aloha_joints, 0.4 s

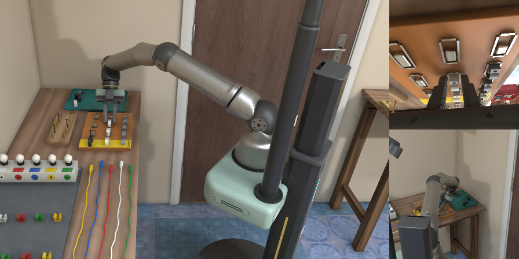R joints -7 67 -23 56 45 90 32, 649 56 36, -35 46 -82, -80 -60 0, 23. Torso joints 458. Base. Camera -283 1067 866, 40 -75 -53, -85 -52 8
[-0.115, 1.170, -0.407, 0.983, 0.787, 1.571, 0.563, 0.21, 0.458, 0.000, 0.000, 0.000]

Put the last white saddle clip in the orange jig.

[-0.132, 1.131, -0.427, 0.964, 0.759, 1.533, 0.549, 0.29, 0.458, 0.000, 0.000, 0.000]
